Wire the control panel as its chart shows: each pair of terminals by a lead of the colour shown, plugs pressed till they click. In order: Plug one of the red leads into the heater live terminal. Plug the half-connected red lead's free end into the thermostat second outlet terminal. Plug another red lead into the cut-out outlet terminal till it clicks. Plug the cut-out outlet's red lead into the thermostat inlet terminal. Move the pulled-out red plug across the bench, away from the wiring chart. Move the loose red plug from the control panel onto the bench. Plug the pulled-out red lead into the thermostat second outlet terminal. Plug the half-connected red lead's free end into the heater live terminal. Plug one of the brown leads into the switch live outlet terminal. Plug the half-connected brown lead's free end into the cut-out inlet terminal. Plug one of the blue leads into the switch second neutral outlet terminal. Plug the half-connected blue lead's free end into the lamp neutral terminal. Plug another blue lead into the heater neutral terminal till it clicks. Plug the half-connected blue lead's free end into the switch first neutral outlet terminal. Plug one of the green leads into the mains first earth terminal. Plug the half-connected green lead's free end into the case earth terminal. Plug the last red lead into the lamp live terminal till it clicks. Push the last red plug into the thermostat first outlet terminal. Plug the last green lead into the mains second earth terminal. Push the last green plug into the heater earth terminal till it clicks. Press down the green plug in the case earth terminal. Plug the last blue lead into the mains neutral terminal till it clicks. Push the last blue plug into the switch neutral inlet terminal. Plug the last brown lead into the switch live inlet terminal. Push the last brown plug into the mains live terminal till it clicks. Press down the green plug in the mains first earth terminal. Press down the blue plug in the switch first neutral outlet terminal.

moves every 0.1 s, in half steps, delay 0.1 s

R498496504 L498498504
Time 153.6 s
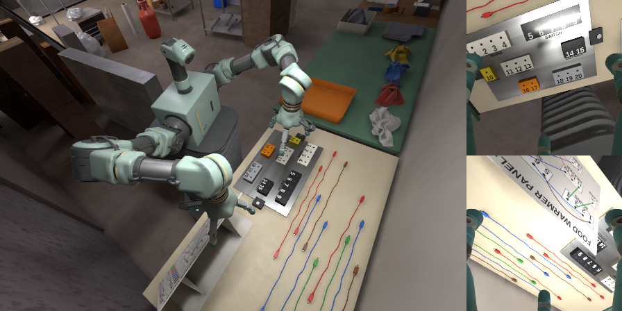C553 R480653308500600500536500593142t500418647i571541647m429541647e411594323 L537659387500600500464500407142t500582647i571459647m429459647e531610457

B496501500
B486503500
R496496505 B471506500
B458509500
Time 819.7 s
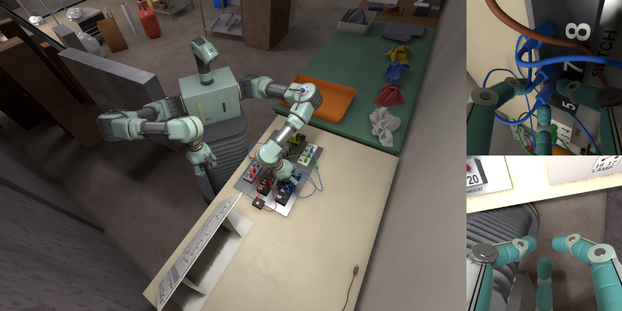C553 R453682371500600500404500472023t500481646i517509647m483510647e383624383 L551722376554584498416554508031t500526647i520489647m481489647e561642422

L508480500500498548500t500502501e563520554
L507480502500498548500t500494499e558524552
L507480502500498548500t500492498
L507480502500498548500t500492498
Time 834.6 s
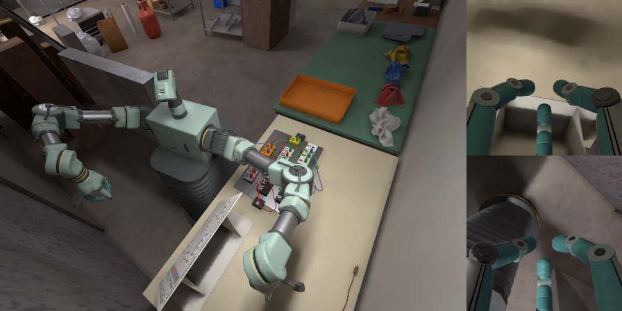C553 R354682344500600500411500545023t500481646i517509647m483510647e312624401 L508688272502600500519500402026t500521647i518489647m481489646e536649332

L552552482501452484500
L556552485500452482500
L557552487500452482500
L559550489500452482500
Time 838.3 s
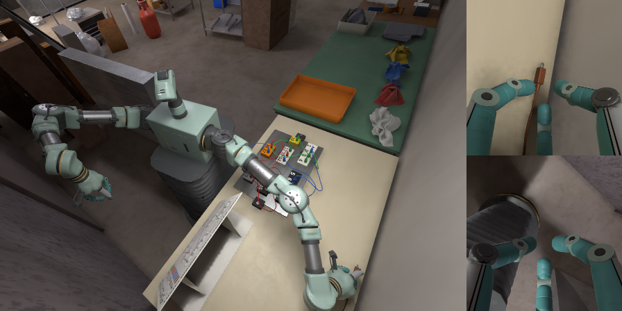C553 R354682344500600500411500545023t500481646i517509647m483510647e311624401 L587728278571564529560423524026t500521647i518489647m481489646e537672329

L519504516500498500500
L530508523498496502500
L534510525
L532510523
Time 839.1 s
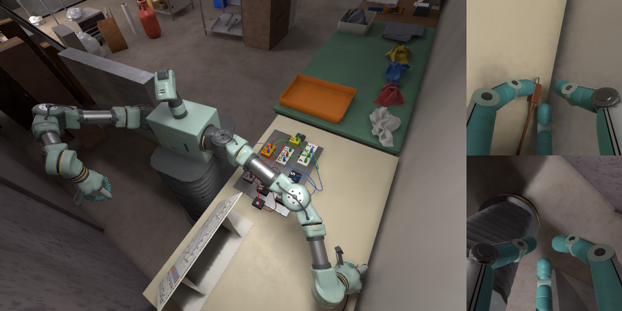C553 R355682344500600500411500545023t500481646i517509647m483510647e311624401 L594732282570565530560424526026t500521647i518489647m481489646e539674331

hold
L500500502
L500504502
L500510502
L500512502
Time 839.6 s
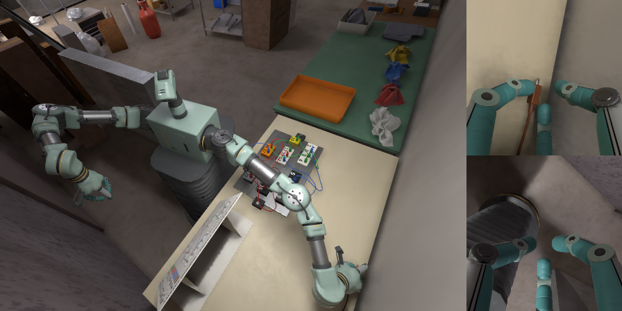C553 R354682344500600500411500545023t500481646i517509647m483510647e311624401 L595732282570565530560424526026t500521647i518489647m481489646e539674331

L498512502
L498508502
hold
hold
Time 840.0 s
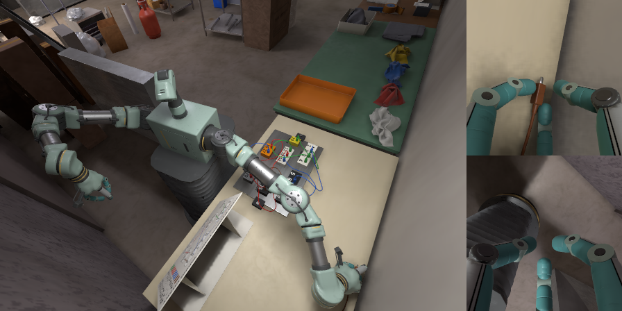C553 R354682344500600500411500545023t500481646i517509647m483510647e311624401 L594734282570565530560424526025t500521647i518491646m482491646e538675330

Lm500498501
L500500504i500496501m500497501
hold
Lm500496502
Lt500495500i487505497m512505497
Li486505496m514506495
Li489505496m511505495
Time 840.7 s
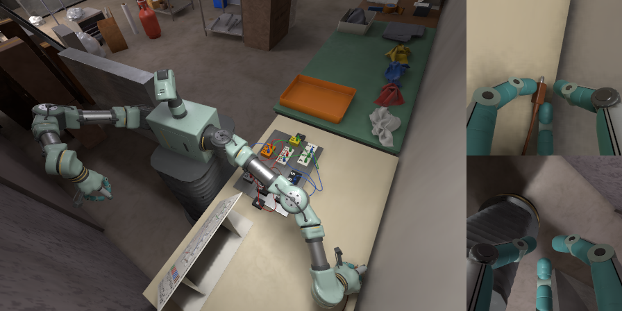C553 R354682344500600500411500545023t500481646i517509647m483510647e312624401 L594735282570565530560424526022t500520647i517492646m483492646e538675330

Li493501498m508501497
Lm508499498
Lm507498498
Li493501497
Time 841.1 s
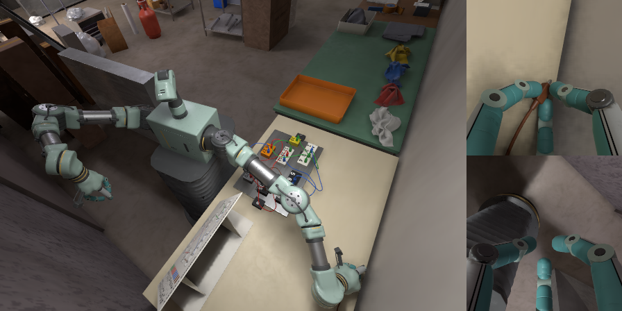C553 R354682344500600500411500545023t500481646i517509647m483510647e311624401 L595735282570565530560424526012t500516647i513495646m489494645e538675330

hold
hold
hold
Li483507490m515509490
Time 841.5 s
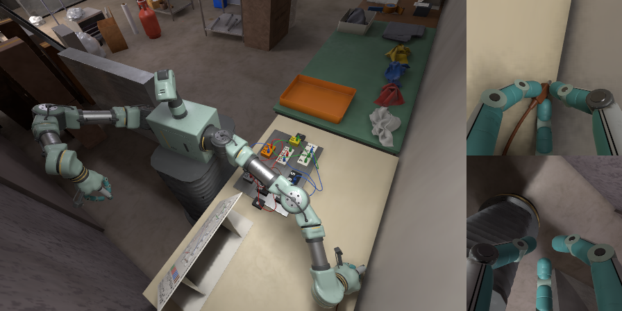C553 R354682344500600500411500545023t500481646i517509647m483510647e311624401 L595735282570565530560424526012t500516647i513495646m489494645e538675330

hold
Li484505491m515507491
Li485501493m515502492
Lt500499500m515501493
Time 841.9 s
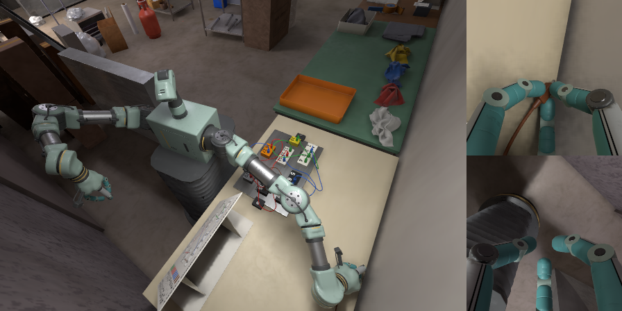C553 R354682344500600500411500545023t500481646i517509647m483510647e311624401 L595735282570565530560424526010t500516647i512500644m489499643e538675330

Lt500498499
hold
hold
hold
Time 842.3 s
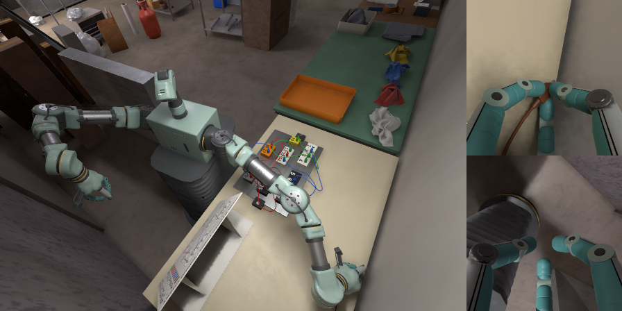C553 R354682344500600500411500545023t500481646i517509647m483510647e311624401 L594735282570565530560424526009t500515646i512499645m490498643e538675330

L498480504
L495464506
L481446506498498504500
L464438503493496507500
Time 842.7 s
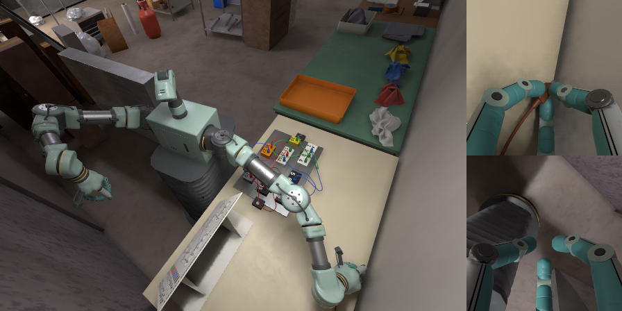C553 R354682344500600500411500545023t500481646i517509647m483510647e311624401 L594731282569566530560424526009t500515646i512499645m490498643e540673332

L441442489482490517500
L424450471476484524500
L413456458471480532500
L408458450469480535500
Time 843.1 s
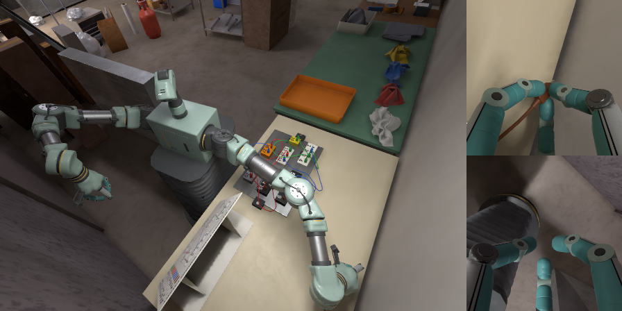C553 R354682344500600500411500545023t500481646i517509647m483510647e311624401 L584724278560576526566435538009t500515646i512499645m490498644e540669332

L404456449469480537500
L402452451470482540500
L400446455472482542500
L399442457472484544500
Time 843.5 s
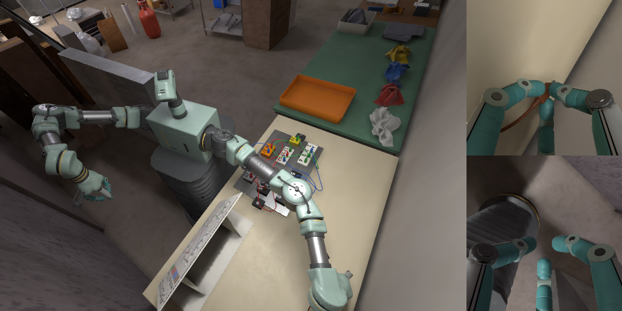C553 R354682344500600500411500545023t500481646i517509647m483510647e312624401 L570718271543588519572454553009t500515646i512499645m490498644e538666330

L399438459474484544500
L401436461476486544500
L408438468480488542500
L420442475483492537500
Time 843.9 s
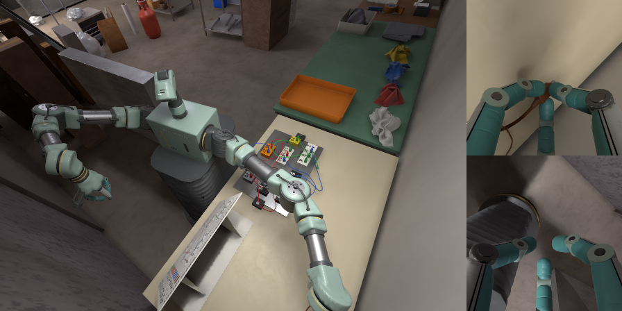C553 R354682344500600500411500545023t500481646i517509647m483510647e312624401 L552709263516598508575483564009t500515646i512499645m490498644e535661328

L437450482487494531500
L453462488490496523500
L470474493
hold
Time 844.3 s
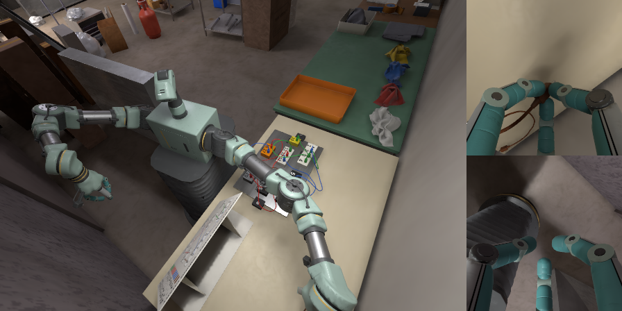C553 R354682344500600500411500545023t500481646i517509647m483510647e312624401 L543702259502600502574497567009t500515646i512499645m490498644e533658327

hold
hold
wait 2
B496500501
B488499503
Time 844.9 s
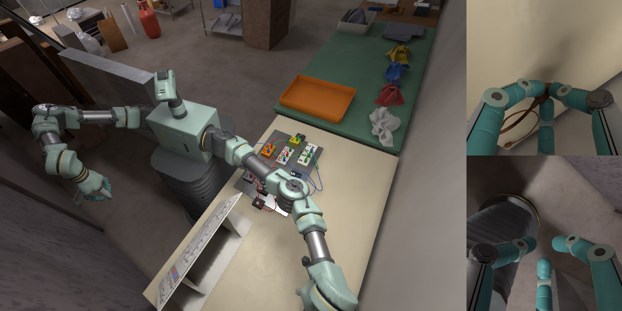C553 R354682344500600500411500545023t500481646i517509647m483510647e312624401 L542702259501600502574498567009t500515646i512499645m490498644e533658327

B477497505
B468496508
B460496510
B452495511
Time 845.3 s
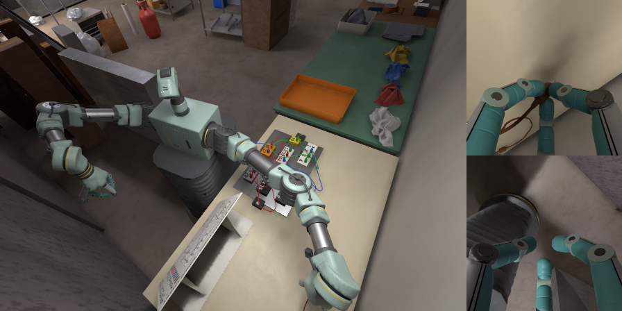C553 R358683350500600500410500544023t500481646i517509647m483510647e314624407 L547702268501600502573498568009t500515646i512499645m490498644e538658336

B445494513
B439493514
B434493516
B430492516
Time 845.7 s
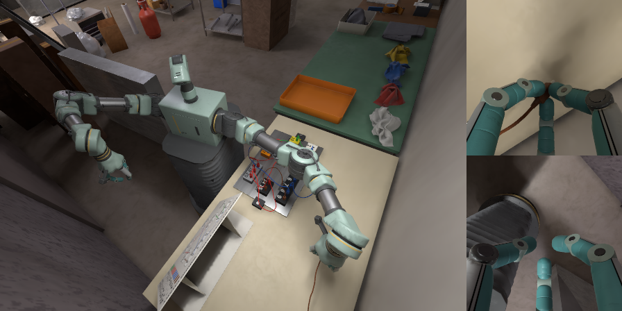C553 R369682368500600500408500540023t500481646i517509647m483510647e323624423 L560702293501600502571498571009t500515646i512499645m490498644e548658361

B428492518
B426492518
B426492518
B428491517
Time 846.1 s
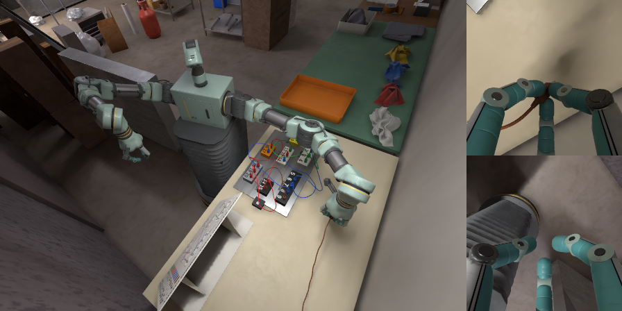C553 R383682397500600500406500535023t500481646i517509647m483510647e336624452 L579702332501600502567498575009t500515646i512499645m490498644e564658403

B430492516
B434492516
B439493515
B445494513
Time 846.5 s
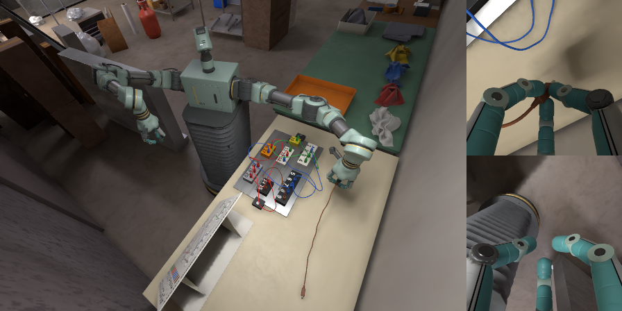C553 R394682422500600500405500531023t500481646i517509647m483510647e344624473 L592702366500600501563499578009t500515646i512499645m490498644e574658435

B451495511
B459496510
B468497508
B477498505
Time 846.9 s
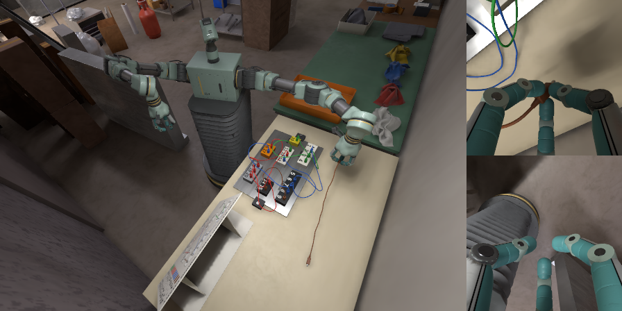C553 R401682439500600500404500528023t500481646i517509647m483510647e349624487 L601702389500600501561499580009t500515646i512499645m490498644e580658455

B487498503
hold
hold
hold
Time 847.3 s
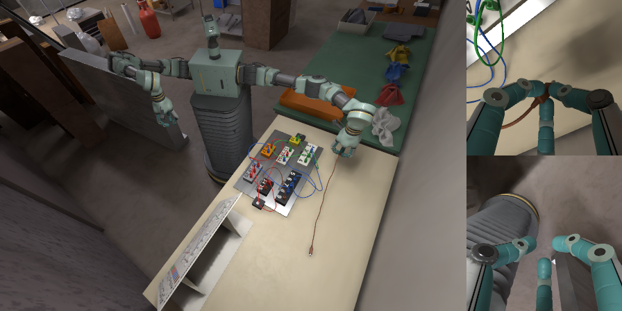C553 R402682443500600500404500527023t500481646i517509647m483510647e350624490 L603702395500600502560498580009t500515646i512499645m490498644e580658459

hold
hold
hold
hold
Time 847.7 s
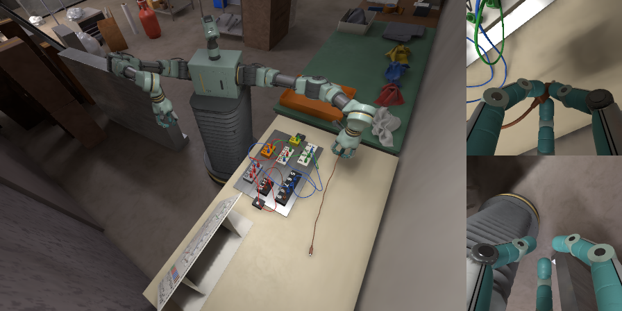C553 R402682442500600500404500527023t500481646i517509647m483510647e349624490 L603702394500600502560498580009t500515646i512499645m490498644e581658459

hold
L485486500
L471474498498498501500
L448470493490494505500
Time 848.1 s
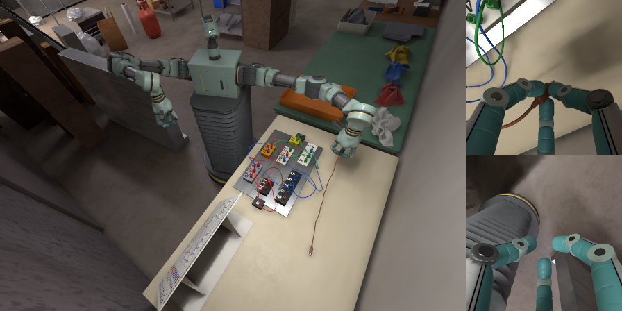C553 R402682442500600500404500527023t500481646i517509647m483510647e349624490 L602701394500600502560498580009t500515646i512499645m490498644e581658459

L424474489482488512500
L401482482474484518500
L383488479469480520500
L372494476465478521500
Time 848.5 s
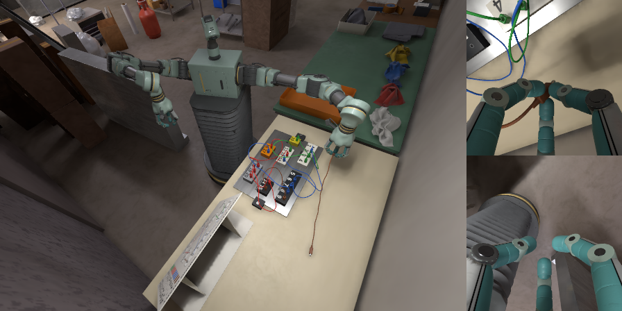C553 R402682443500600500404500527023t500481646i517509647m483510647e349624490 L592698392496600494556507583009t500515646i512499645m490498644e583659463

L365500476462476523500
L365512476460476522500
L373530480460476522500
L396556485461476520500
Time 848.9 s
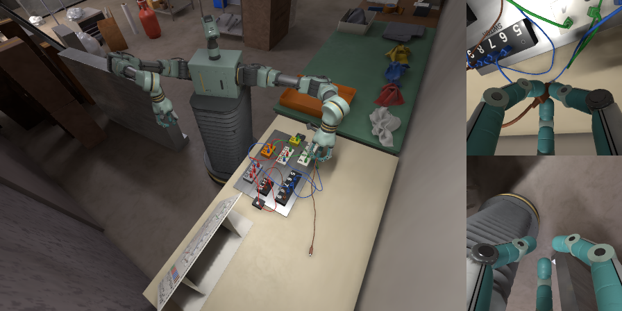C553 R402682442500600500404500527023t500481646i517509647m483510647e349624490 L572698387488596474544528585009t500515646i512499645m490497644e588665468

L426578491464478517500
L457586498473484513500
L477582502
L491566504
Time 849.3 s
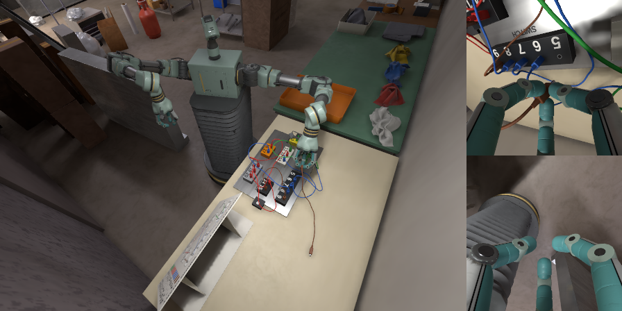C553 R402682442500600500404500527023t500481646i517509647m483510647e349624490 L558710384484587454530549582009t500515646i512499645m490497644e593671477

L495550503497500503500
L499530504
hold
hold
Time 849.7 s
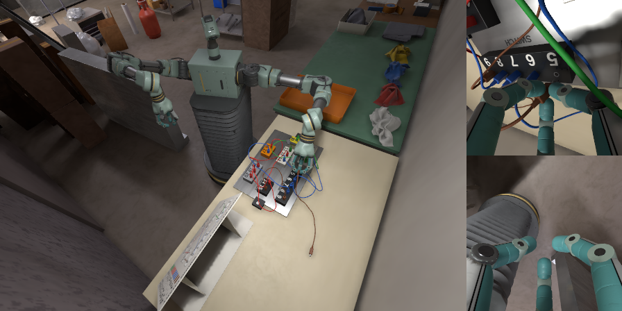C553 R402682442500600500404500527023t500481646i517509647m483510647e349624490 L557718384483586452528551581009t500515646i512499645m490497644e593672478

L499498502
hold
hold
hold
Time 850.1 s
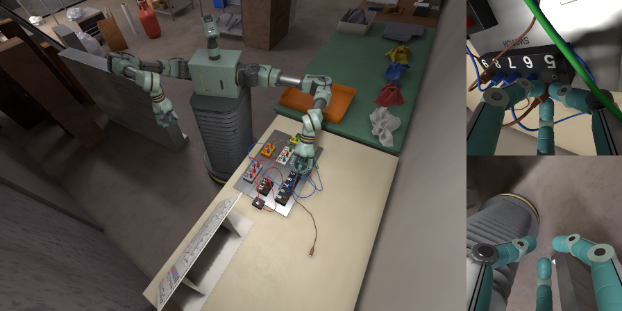C553 R402682442500600500404500527023t500481646i517509647m483510647e349624490 L557719384483586452528551581009t500515646i512499645m490497644e593672478

hold
L499496502
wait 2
L501496502495514503500
L501494502490528505500
L505492504485540508500
L505492504485546510500
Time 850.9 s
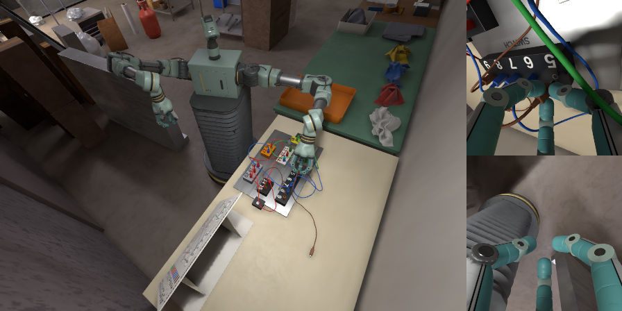C553 R402682442500600500404500527023t500481646i517509647m483510647e349624490 L558719384479585452532552579009t500515646i512499645m490497644e594672479

L505492504485546510500
L505496504484548512500
L504500501486546513500
L506502502486544513500
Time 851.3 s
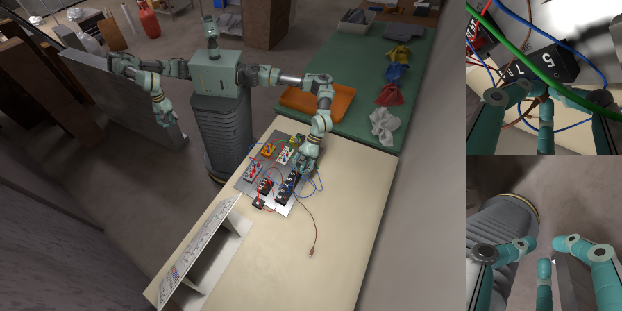C553 R402682443500600500404500527023t500481646i517509647m483510647e349624490 L558718384463580452547560565009t500515646i512499645m490497644e595672482

L504500501491532510500
L501498502
hold
hold
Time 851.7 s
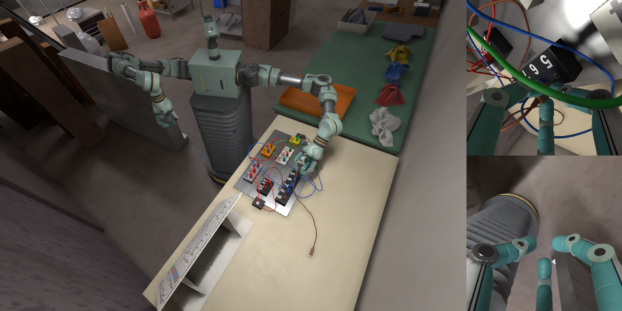C553 R402682442500600500404500527023t500481646i517509647m483510647e349624490 L559719384449574457554567551009t500515646i512499645m490497644e594673480

L497496503498502499500
hold
hold
hold
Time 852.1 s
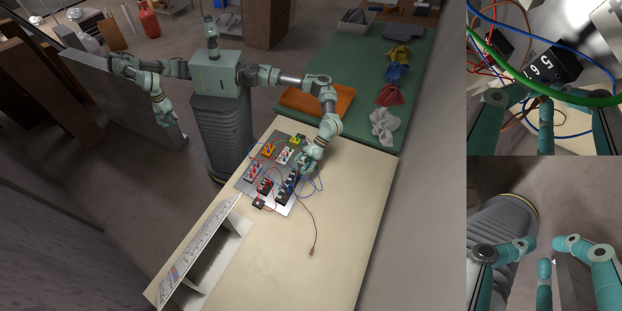C553 R402682442500600500404500527023t500481646i517509647m483510647e349624490 L558719384448574457555567550009t500515646i512499645m490497644e594673480

L499502504
L499508504
L499510504
hold
L497504503
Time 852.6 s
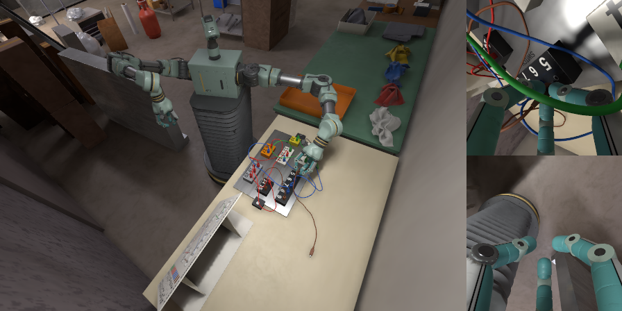C553 R402682442500600500404500527023t500481646i517509647m483510647e349624490 L558720384448574457555567550009t500515646i512499645m490497644e594673480

L497504503
L497504503
L499506502
L499508502
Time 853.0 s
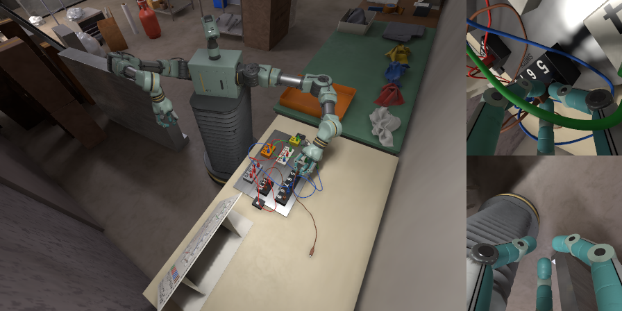C553 R402682442500600500404500527023t500481646i517509647m483510647e349624490 L558721384448574457555567549009t500514646i512499645m490497644e594673481

L499510502
hold
hold
hold
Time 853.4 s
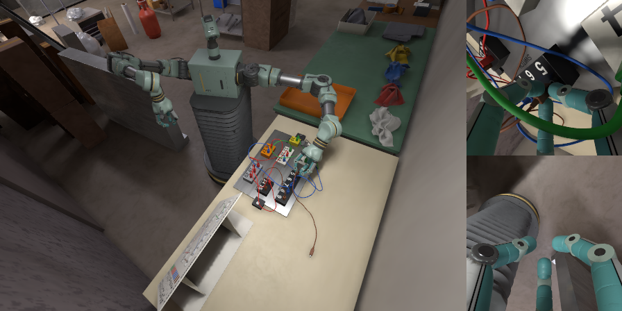C553 R402682443500600500404500527023t500481646i517509647m483510647e349624490 L558722385448574457555568549009t500514646i513499645m490496644e594673480

L499510502
L499514502
L499516502502500499500
L498518501
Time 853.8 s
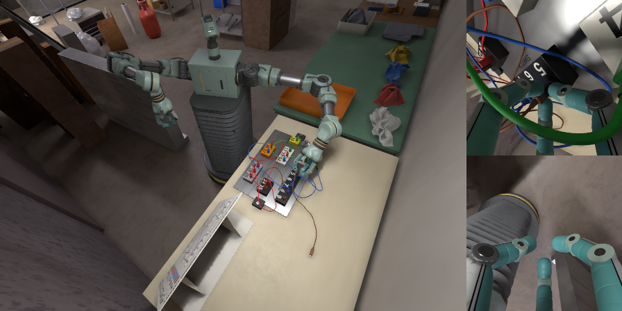C553 R402682443500600500404500527023t500481646i517509647m483510647e350624490 L558723385448574456555568549009t500514646i513498645m491496644e594673480

R499498502
L498516499
hold
hold
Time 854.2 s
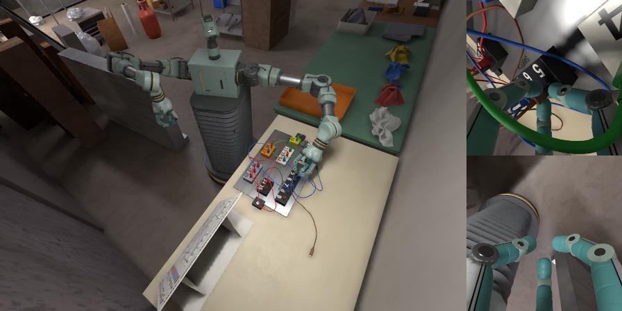C553 R402682443500600500404500527023t500481646i517509647m483510647e350624490 L558723384448574457555568549010t500514646i513497645m491494644e594674480

L499514502
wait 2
L499506502t500501501i492502497m507503497
L498498501503500497500t500501500i500501500m501500500
L496492499512500487500t500502500i501500500m499500500
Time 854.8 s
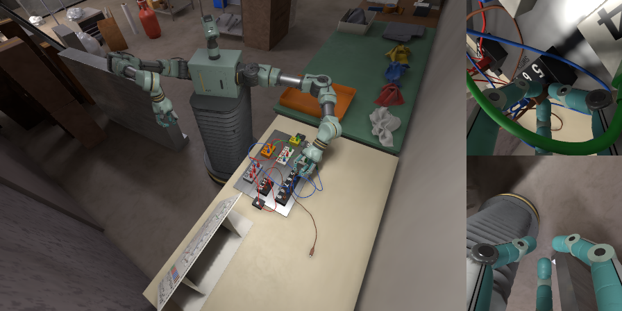C553 R402682443500600500404500527023t500481646i517509647m483510647e350624489 L558724385448574457555567550010t500514646i514496645m491494644e594674480

L492486498520500474500t500503500i502499500m498499500
Re500500500 L490478497526500466500t500505501i502498500m497498500e472492444
L488474497530500461500t500504500e467488432
L491472495532500459500e459484424
